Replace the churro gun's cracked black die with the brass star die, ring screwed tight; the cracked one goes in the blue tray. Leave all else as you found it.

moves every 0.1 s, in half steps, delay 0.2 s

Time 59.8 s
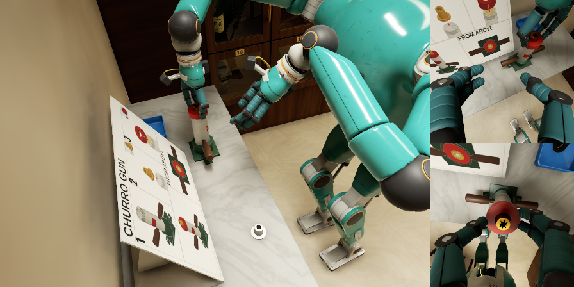C543 R473634429501600499457501590047t500468645i512533647m488532646e494573501 L503621402434575512519501598059t500539646i512462647m488463646e568608332

hold
R498504501503496501500t500521494i500482495m500482495
R496504502502490499500t500507499i500494499m500494499
R496504502502474499500t500499500i500501500m500501500
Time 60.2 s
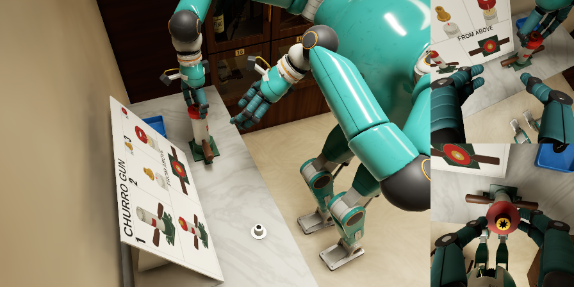C543 R473634429500600499456501590047t500468645i512533647m488532646e494573501 L503621402434575512519501598059t500539646i512462647m488463646e568608332

R496504502501452502500t500498500i500502500m500502500
R496504502501424502500t500498500i500503500m500503500
R498504501502404499500t500498500i500504500m500504500e496514500
R500502500501396497500t500499500i500503500
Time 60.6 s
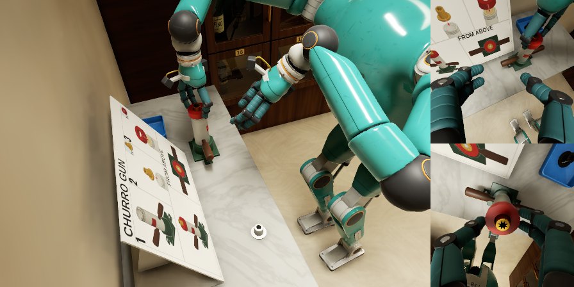C543 R473635429500600500427500569053t500464645i512534647m488534646e493575501 L503621402434575512519501598059t500539646i512462647m488463646e568608332

R500500500499394498500e496512500
R500502500500394500500m500501500
R500500500500394500500
R500502500499394498500e495512503
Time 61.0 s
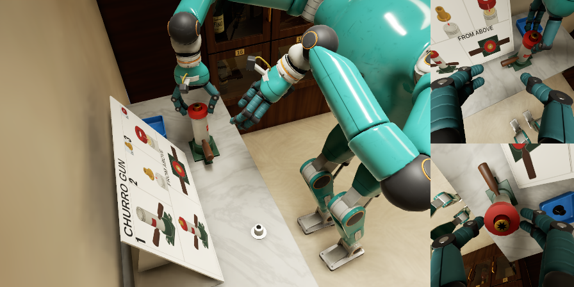C543 R473635430500600500400500506057t500463645i512537647m488537646e493577501 L503621402434575512519501598059t500539646i512462647m488463646e568607332

R500502500499396498500
R500500500500394500500e497508499
R500500500500394500500t500499500
R500502500499396498500
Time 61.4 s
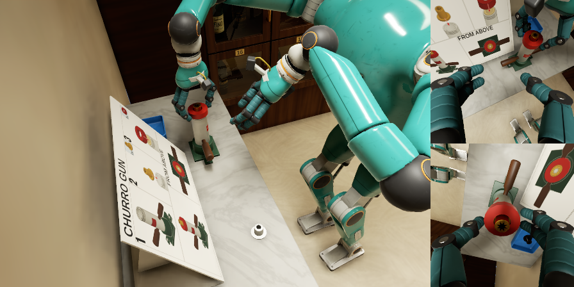C543 R473635430500600500426500432057t500463645i512537647m488537646e492580502 L503621402434575512519501598059t500539646i512462647m488463646e568608332

R500502500501394497500e498510501
R499502498500394500500
R499500498500396500500
R500502500502394499500e499506498
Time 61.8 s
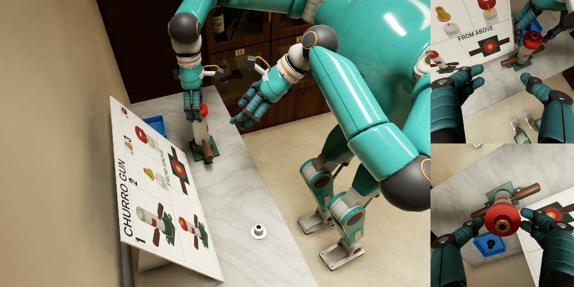C543 R473635430500600500508500400058t500462645i512537647m488537646e491583502 L503621402434575512518501598059t500539646i512462647m488463646e568608332

R500502500499394498500
R502502499499396498500
R500502500500396500500e498506496
R500500500500394500500
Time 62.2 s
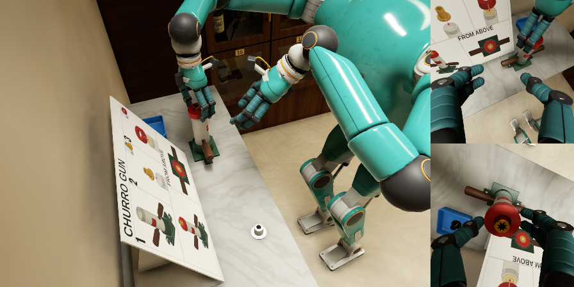C543 R473636430500600500577500436058t500462645i512537647m488537646e490586502 L503621402434575512519501598059t500539646i512462647m488463646e568608332

R500500500500394500500
R500502500500394500500
R500502500500394500500e499502498
R500502500501394497500
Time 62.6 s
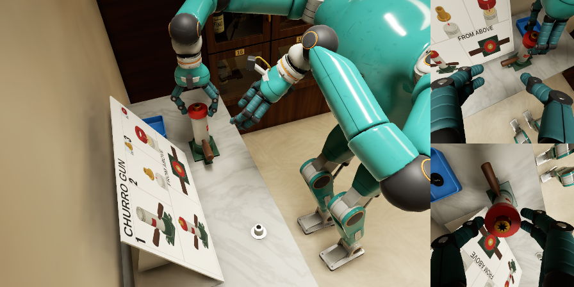C543 R473636430500600500600500502058t500462645i512537647m488537646e490587502 L503621402434575512519501598059t500539646i512462647m488463646e568608332

R500500500501398497500t500504500i500496500m500496500
R500502500500416500500t500505500i500495500m500495500
R500500500498442501500i500495500
R500500500500472500500t500505500m500496500
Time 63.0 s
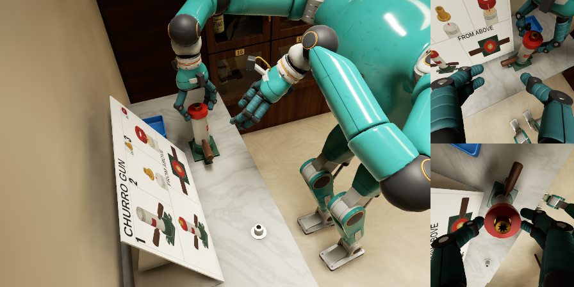C543 R473636429500600500566500575054t500464645i512535647m488535646e490589501 L503621402434575512519501598059t500539646i512462647m488463646e568608332

R500500500500498500500t500518496i500487497m500487498
R500500500500526500500t500529490i500478494m500479494
R500500500500548500500t500528491e502492504
R501500502500576500500t500526492i500480495m500480495
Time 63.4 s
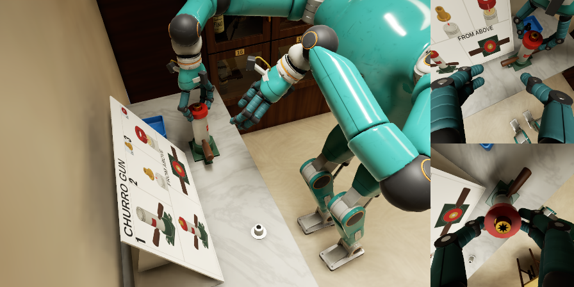C543 R473636429500600500559500581049t500466645i512533646m488533646e490589501 L503621402434575512519501598059t500539646i512462647m488463646e568608332

R501500502501598502500t500522494i500482496m500482496
R500500500501604502500t500520495i500484497m500484497e502490499
R500500500500606500500t500519495i500485497m500485497
R500500500500608500500t500518496i500486498m500486498
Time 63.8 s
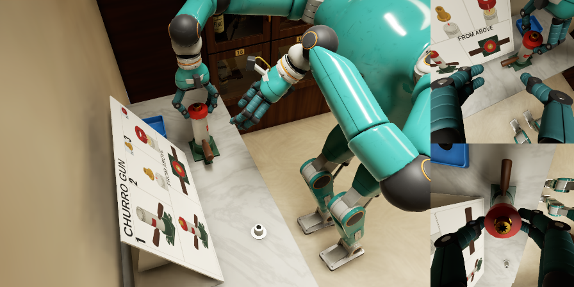C543 R473637430500600500595500532048t500467645i512532646m488532646e490588502 L503621402434575512519501598059t500539646i512462647m488463646e568608332

R500500500501608502500t500517496i500487498m500487498e502490499
R502500499501608502500
R500500500501608502500t500516497m500488498
R500500500500608500500i500488498e503486501
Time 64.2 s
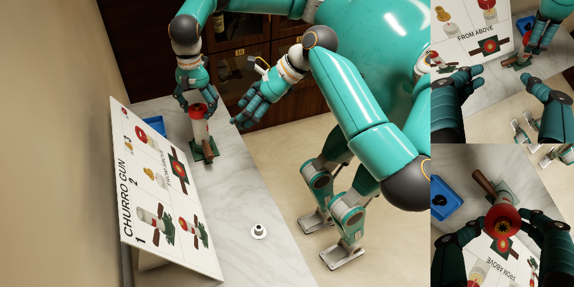C543 R473637430500600500583500444049t500467645i512533646m488532646e490586502 L503621402434575512519501598059t500539646i512462647m488463646e568608332

R500500500499608503500t500515497
R500500500501608502500i500489498m500489498
R499502498501608502500
R499502498501606502500t500514497m500490498e503490496
